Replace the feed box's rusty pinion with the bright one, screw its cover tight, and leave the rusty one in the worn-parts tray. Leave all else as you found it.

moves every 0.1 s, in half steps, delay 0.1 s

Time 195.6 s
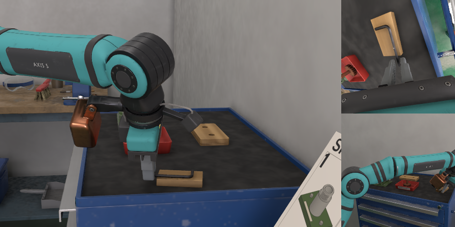C513 R490578444504591540491541409013

R498510508
hold
R498498501
hold
R498496501500500500487
hold
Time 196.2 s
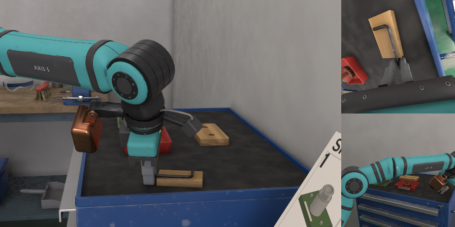C513 R490580445504591540491541409013

hold
hold
hold
hold
R498476501
R496456505496494501500
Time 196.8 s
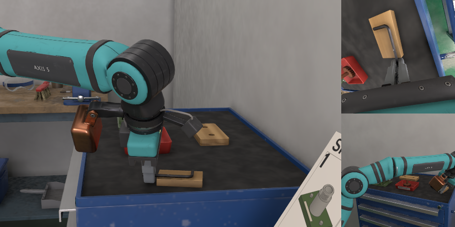C513 R490580445504591541492541409004

R494434519487474501500
R493424538475452499500
R493422552466434496500
R493426560460426493500
R493438567460422488500
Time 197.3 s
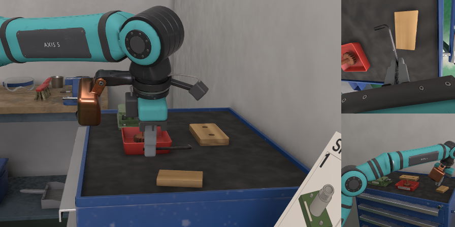C513 R489567450496596528517528406004

R496450572461420485500
R500464579462420479500
R502476586463418475500
R503486590467420470500
R506492595472420467500
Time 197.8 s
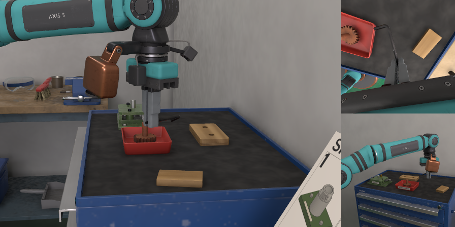C513 R489559466501600499569499427004

R507494600478420462500
R508494602480420461500
R507494606485420458500
R506494608489420457500
R508494610496418455500
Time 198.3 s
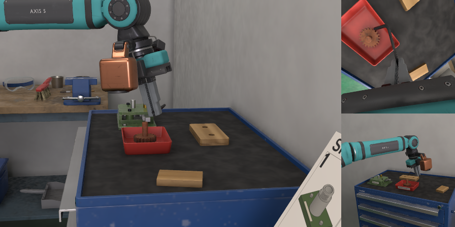C513 R491559486530595493593470478004

R507492612503418455500
R505492614506420456500
R503490613513420456500
R500490615516420459500
R498490616522420460500
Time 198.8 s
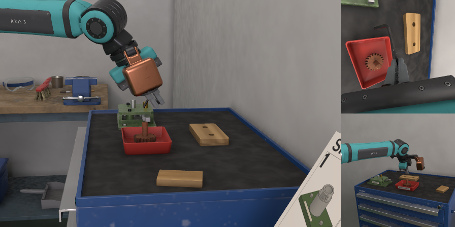C513 R493558509554582520577443529004

R496492615527420464500
R494492615530420467500
R492494606531424471500
R491494597532430476500
R489496582530440482500
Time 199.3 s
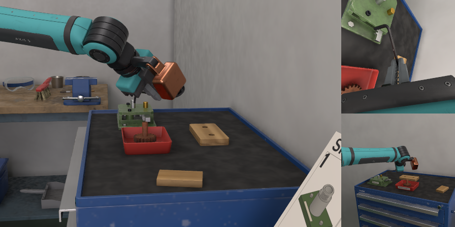C513 R492557532548563562538422550004

R489500568527448487500
R493508546521464492500
R494512529514476496500
R496510513
R496504505504496499500
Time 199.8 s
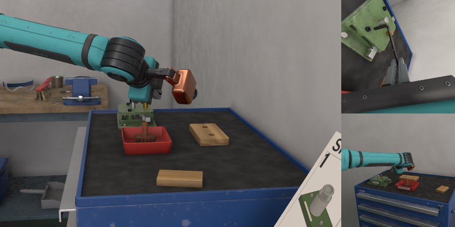C513 R491559543531549582517413546004

hold
R498498501
hold
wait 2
R498500506500492500500
R499502512500484500500
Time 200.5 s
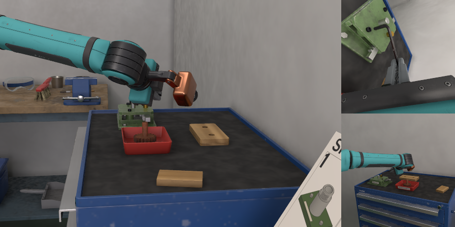C513 R491559544530548583516412545004

R499504516498478499500
R499504518500476500500
R497502518500476500500
R497502518500476500500
R499504512
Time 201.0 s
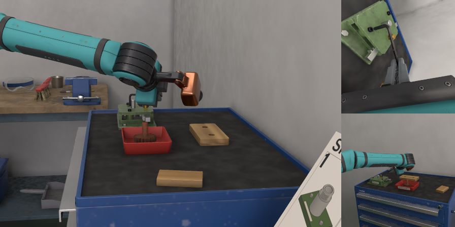C513 R491560546519548586510412547004

R498506508500490500500
R497504503
R496506501
R498506501
R498506501
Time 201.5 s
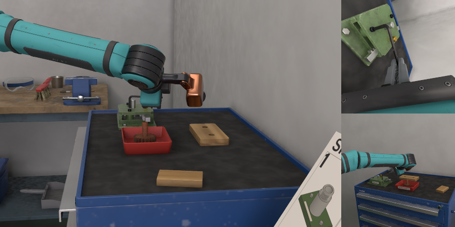C513 R491562548512548587506412548004

R498504501
R498502499500502500500
R496502491500514500500
R497500482500526500500
R495498476499538498500
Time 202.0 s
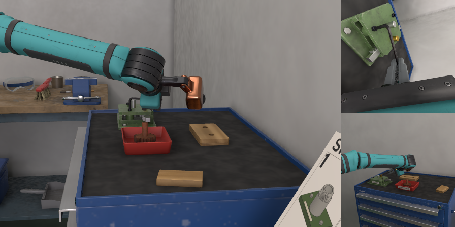C513 R491563548513548587508412547004

R491496473499542498500
R489498472498542499500
R487498473498542499500
R487498473498542501500
R484498475499542502500
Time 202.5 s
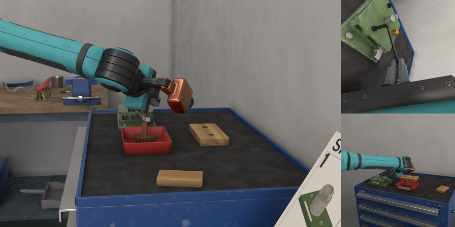C513 R490563542538548579520412544004

R482498474499542502500
R480496476500542500500
R478496475500542500500
R476496476499542502500
R473496478499542502500
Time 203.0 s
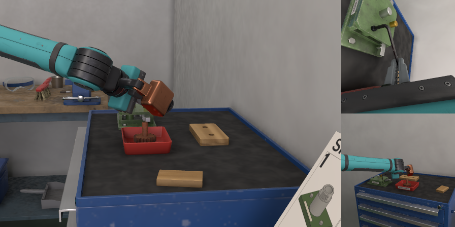C513 R487564537560548564532412536004

R473496480499542502500
R470496481501540502500
R470496483501540502500
R467498484501540502500
R467498486501542502500
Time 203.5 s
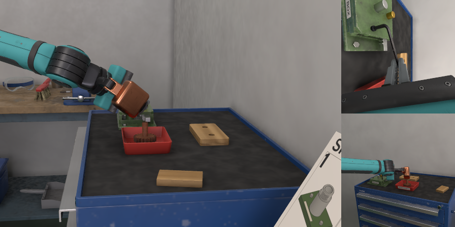C513 R483563533577548543541412525004

R466498488501542502500
R465498490501540502500
R463498491501540502500
R462498493501540502500
R466498496502536501500
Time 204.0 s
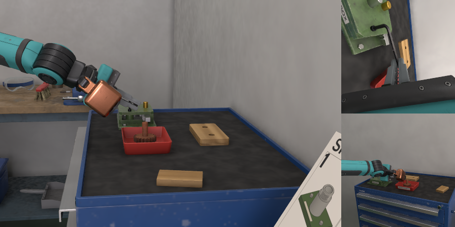C513 R478564530586548517547412511004

R469498499502532501500
R470498502502528501500
R472498502503526503500
R472498504503526503500
R471498506504526501500
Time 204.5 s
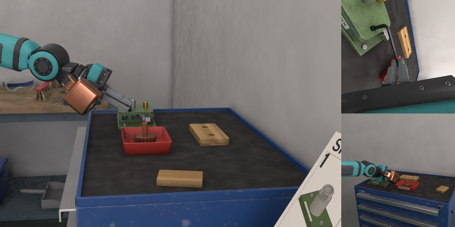C513 R473564529588548495548412499004

R469498508502528501500
R468498510502532501500
R466500511501536502500
R466498511502538501500
R472498511502530501500
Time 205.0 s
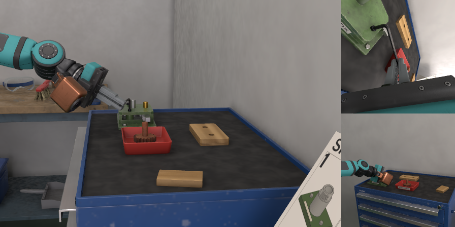C513 R468563529585548476546412489004

hold
R487498509
R490498507504502501500
hold
hold
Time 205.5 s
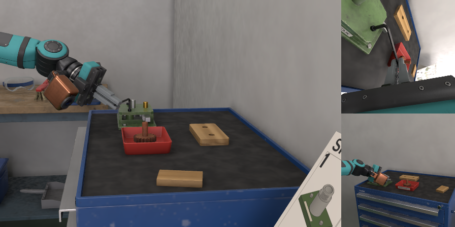C513 R466563529581547465544412483004

R498498506502490501500
R507500504502478501500
R514500502502468501500
R518498501502466501500
R516498501500474500500
